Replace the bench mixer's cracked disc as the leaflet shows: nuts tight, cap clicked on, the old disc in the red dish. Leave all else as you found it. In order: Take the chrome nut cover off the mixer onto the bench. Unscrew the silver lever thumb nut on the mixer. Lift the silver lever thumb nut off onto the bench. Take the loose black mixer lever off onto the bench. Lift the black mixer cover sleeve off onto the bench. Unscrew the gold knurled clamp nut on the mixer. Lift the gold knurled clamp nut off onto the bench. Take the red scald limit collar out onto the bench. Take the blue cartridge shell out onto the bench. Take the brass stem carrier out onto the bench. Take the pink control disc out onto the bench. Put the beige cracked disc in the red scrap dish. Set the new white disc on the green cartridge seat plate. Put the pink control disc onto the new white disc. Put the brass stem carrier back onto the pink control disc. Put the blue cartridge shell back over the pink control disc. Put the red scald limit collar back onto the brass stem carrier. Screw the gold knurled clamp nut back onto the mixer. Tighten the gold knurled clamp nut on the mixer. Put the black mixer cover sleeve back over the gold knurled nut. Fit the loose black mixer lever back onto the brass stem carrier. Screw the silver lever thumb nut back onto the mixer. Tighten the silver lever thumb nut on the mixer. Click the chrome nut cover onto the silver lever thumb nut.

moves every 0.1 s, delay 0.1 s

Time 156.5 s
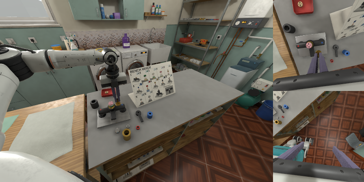C537 R599535248500600500592500462128e606486176 L468598356501600500595499530007e404527313 E522538

L475504512
L486509507
L494507503
hold
hold
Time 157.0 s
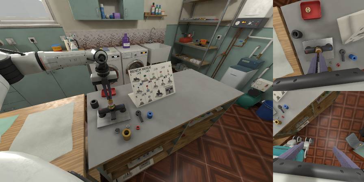C537 R599535248500600500592500462128e606486176 L458601361500600500595500531007e401528312 E522538

hold
L501501500
L501502499
L500503499
L500505500
L500506500
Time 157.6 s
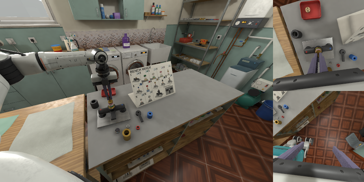C537 R599535248500600500592500462128e606486176 L458602360500600500595500531007e401528312 E522538

L500506500
L500505500
hold
hold
hold
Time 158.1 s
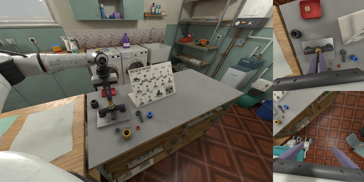C537 R599535249500600500592500462128e606486176 L458604361500600500595500531007e402529312 E522538

L500501500500500500518
hold
hold
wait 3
L500496500
L500488500
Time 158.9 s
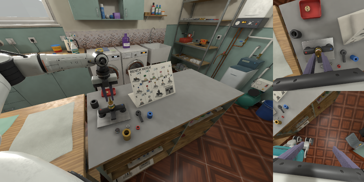C537 R599535248500600500592500462128e606486176 L458603360500600500595500531025e402529312 E522538

L502480500500500500529
L505474499
L514474499
L528484497
L540496496e527491513
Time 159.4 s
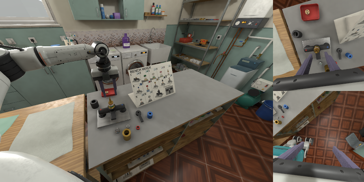C537 R599535249500600500592500462128e606486176 L465592360500600500595500531054e406525314 E522538

L546507496e533493515
L547513496
L546518495
L545520496
L545521496
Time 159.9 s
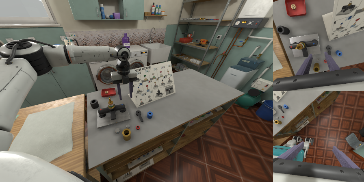C537 R599535249500600500592500462128e606486176 L490599357499600500595501531054e425524322 E522538

L544523496
L543525496
L542526496
L541528496
L538530496
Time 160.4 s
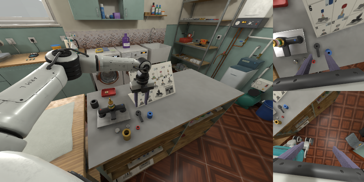C537 R599535248500600500592500462128e606486176 L514613355499600499595501531054e447532325 E522538

L533531497
L526528498
L516522499
L508515500
hold
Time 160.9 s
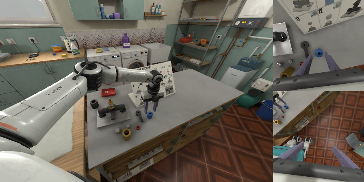C537 R599535248500600500592500462128e606486176 L526627354500600500595500531054e460540324 E522538

L500502500
hold
hold
L500510500
L500520500e504508499
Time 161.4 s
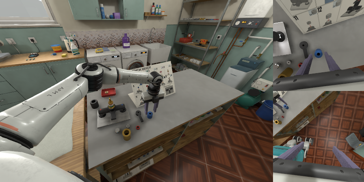C537 R599535249500600500592500462128e606486176 L526629354500600500595500531054e460542324 E522538

L500524499e503509498
L500520500
L499512500
hold
L500500500
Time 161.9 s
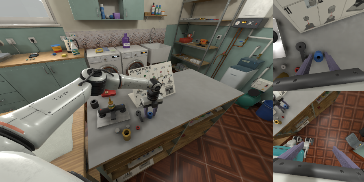C537 R599535248500600500592500462128e606486176 L526637354500600500595500531054e462546323 E522538

L500500500500500500480
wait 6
L500500500500500500494
hold
hold
L499490500
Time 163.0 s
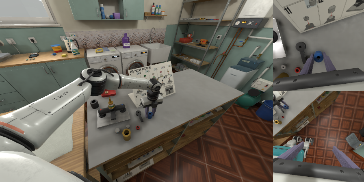C537 R599535248500600500592500462128e606486176 L526637354500600500595500530038e462546323 E522538

L497480500
L489470501
L479464502
L471462503
L465465503
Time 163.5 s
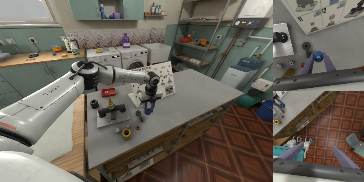C537 R599535248500600500592500462128e606486176 L519623354500600501595500530038e450536325 E522538

L462468504
L460470504
L458472504
L457474504e463485492
L456475504
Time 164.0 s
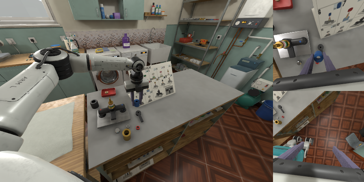C537 R599535248500600500592500462128e606486176 L498606357500600500595499530038e429527323 E522538

L455477504
L454479505
L453482505
L454485505
L456490504
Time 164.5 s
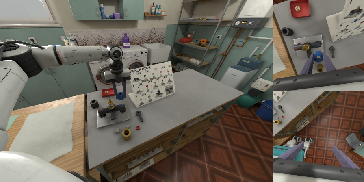C537 R599535249500600500592500462128e606486176 L472594359500600500595499530038e409524315 E522538

L465499503
L476509503
L488519502e494504497
L496525501
L500524500
